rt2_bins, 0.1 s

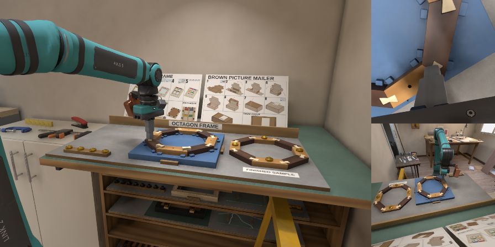R 544 20 66, 0 0 -100, -98 20 0, 0. Base. Camera -138 -461 338, 87 42 -26, 44 -90 1

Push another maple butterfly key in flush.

0 121 118 131 128 128 128 255 128 128 128
